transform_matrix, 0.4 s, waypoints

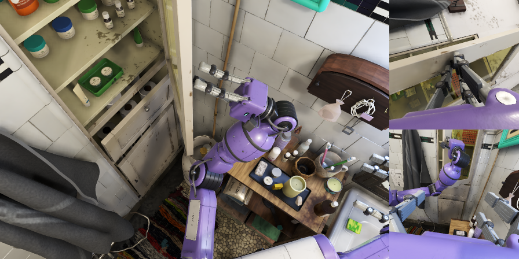R 322 -296 529, 64 76 -12, 75 -65 -11, 128. L 588 98 707, 32 85 41, -15 -38 91, 12. Camera 194 178 1224, 45 -7 -89, -15 -99 0
right matrix: 0.161 0.752 0.640 0.322 0.022 -0.651 0.759 -0.296 0.987 -0.108 -0.121 0.529; gripper: 0.128
left matrix: -0.935 -0.152 0.320 0.588 0.354 -0.384 0.853 0.098 -0.006 0.911 0.413 0.707; gripper: 0.012

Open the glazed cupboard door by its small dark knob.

right matrix: 0.161 0.752 0.640 0.322 0.021 -0.650 0.759 -0.297 0.987 -0.109 -0.120 0.529
left matrix: -0.935 -0.152 0.320 0.588 0.354 -0.385 0.852 0.097 -0.006 0.910 0.414 0.707; gripper: 0.011
